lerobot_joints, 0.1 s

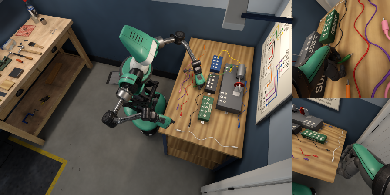R joints 126 102 -81 115 104 -82 28, 414 -394 231, 1 35 -94, 100 -9 -3, 9, tips 17 30 106, 18 64 108, 6 43 74, -10 40 66, -22 39 59. L joints 90 49 -84 104 78 -54 -3, 549 88 -3, 8 8 -99, -54 84 3, 10, tips 18 -30 107, 17 -67 107, 6 -43 74, -9 -40 66, -21 -39 60. Torso joints 182. Base. Camera 558 -827 1347, -26 43 -86, 93 34 -11
{"right_j1.pos": 126.4, "right_j2.pos": 102.4, "right_j3.pos": -81.0, "right_j4.pos": 115.4, "right_j5.pos": 103.6, "right_j6.pos": -82.1, "right_j7.pos": 28.4, "right_grip.pos": 9, "right_thumb_x.pos": 17.3, "right_thumb_y.pos": 29.9, "right_thumb_z.pos": 106.3, "right_index_x.pos": 17.7, "right_index_y.pos": 64.2, "right_index_z.pos": 107.7, "right_middle_x.pos": 6.5, "right_middle_y.pos": 43.2, "right_middle_z.pos": 73.7, "right_ring_x.pos": -10.0, "right_ring_y.pos": 40.1, "right_ring_z.pos": 65.8, "right_little_x.pos": -21.6, "right_little_y.pos": 39.2, "right_little_z.pos": 59.3, "left_j1.pos": 89.9, "left_j2.pos": 48.7, "left_j3.pos": -83.6, "left_j4.pos": 104.1, "left_j5.pos": 77.6, "left_j6.pos": -53.6, "left_j7.pos": -3.3, "left_grip.pos": 11, "left_thumb_x.pos": 17.8, "left_thumb_y.pos": -29.7, "left_thumb_z.pos": 106.7, "left_index_x.pos": 17.3, "left_index_y.pos": -67.1, "left_index_z.pos": 107.2, "left_middle_x.pos": 5.8, "left_middle_y.pos": -43.3, "left_middle_z.pos": 74.0, "left_ring_x.pos": -9.5, "left_ring_y.pos": -39.7, "left_ring_z.pos": 66.3, "left_little_x.pos": -20.9, "left_little_y.pos": -38.6, "left_little_z.pos": 59.9, "t1.pos": 181.6, "forward.pos": 0.0, "left.pos": 0.0, "turn_left.pos": 0.0}

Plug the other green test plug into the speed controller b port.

{"right_j1.pos": 126.4, "right_j2.pos": 102.4, "right_j3.pos": -81.0, "right_j4.pos": 115.4, "right_j5.pos": 103.6, "right_j6.pos": -82.0, "right_j7.pos": 28.3, "right_grip.pos": 9, "right_thumb_x.pos": 17.3, "right_thumb_y.pos": 29.3, "right_thumb_z.pos": 106.4, "right_index_x.pos": 17.0, "right_index_y.pos": 64.2, "right_index_z.pos": 107.6, "right_middle_x.pos": 6.4, "right_middle_y.pos": 43.2, "right_middle_z.pos": 73.8, "right_ring_x.pos": -10.4, "right_ring_y.pos": 40.0, "right_ring_z.pos": 65.7, "right_little_x.pos": -20.9, "right_little_y.pos": 38.9, "right_little_z.pos": 58.6, "left_j1.pos": 89.9, "left_j2.pos": 48.5, "left_j3.pos": -83.8, "left_j4.pos": 104.1, "left_j5.pos": 77.5, "left_j6.pos": -53.7, "left_j7.pos": -3.2, "left_grip.pos": 11, "left_thumb_x.pos": 17.7, "left_thumb_y.pos": -30.2, "left_thumb_z.pos": 106.7, "left_index_x.pos": 16.3, "left_index_y.pos": -67.8, "left_index_z.pos": 109.0, "left_middle_x.pos": 5.7, "left_middle_y.pos": -43.3, "left_middle_z.pos": 74.2, "left_ring_x.pos": -9.5, "left_ring_y.pos": -39.7, "left_ring_z.pos": 66.5, "left_little_x.pos": -21.6, "left_little_y.pos": -39.5, "left_little_z.pos": 59.4, "t1.pos": 181.5, "forward.pos": 0.0, "left.pos": 0.0, "turn_left.pos": 0.0}
